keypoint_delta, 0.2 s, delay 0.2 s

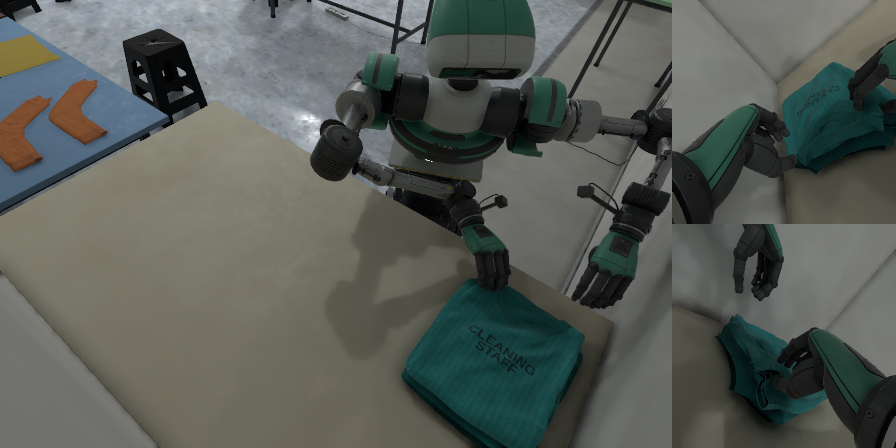R 397 782 522, 14 76 -64, 19 -65 -73, 18, tips 15 31 124, 21 64 125, 4 64 125, -12 63 121, -28 64 109. L 540 714 460, -17 95 -26, 56 31 77, 30, tips 15 -24 125, 21 -69 125, 4 -69 125, -13 -70 122, -27 -72 109. Base. Camera 852, 3 75 66, 100 -5 0

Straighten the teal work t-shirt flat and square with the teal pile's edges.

R499503504503493491498509508t500505500i500492500m500492500r500493500l500493500 L500500500503501504497499497t500501499i500499500m500500500r500500500l500500500 B500500500
